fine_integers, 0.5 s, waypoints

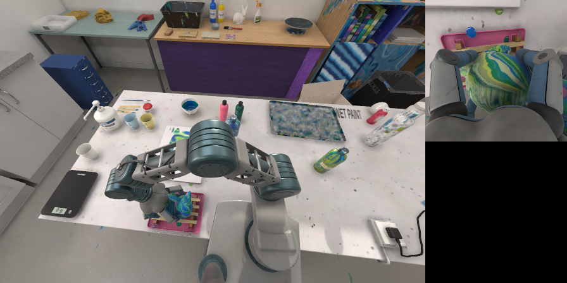R 95 383 111, 4 -29 -96, -65 -73 19, 104, tips 0 -61 157, 64 0 158, 0 62 157, -61 0 158. Base. Head 14 56. Camera 9 181 775, 54 14 -83, 24 -97 0
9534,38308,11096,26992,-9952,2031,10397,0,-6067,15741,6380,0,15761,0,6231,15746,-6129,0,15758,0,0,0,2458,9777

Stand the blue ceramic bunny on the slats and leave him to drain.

9560,38279,8563,26929,-9982,2018,8942,0,-4747,15639,4261,0,15638,0,4051,15525,-4084,0,15536,14,0,0,2447,9777
